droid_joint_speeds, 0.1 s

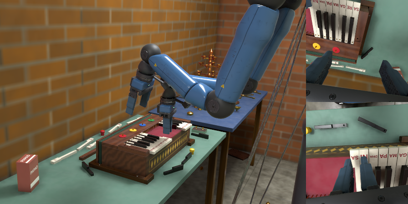R joints -24 13 82 0 -97 17, 477 -41 162, -2 -1 -100, -12 99 -1, 18. L joints -10 11 109 0 -105 10, 534 136 301, 27 -5 -96, 1 100 -5, 94. Torso joints 832. Base. Camera -102 1233 677, 44 -86 -27, -88 -47 4

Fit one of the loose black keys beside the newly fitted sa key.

[-0.15, -0.14, 0.16, -0.06, 0.04, -0.57, 0.81, 0.00, 0.00, -0.01, 0.00, 0.00, 0.00, 0.00, 0.000, 0.000, 0.000, 0.00]
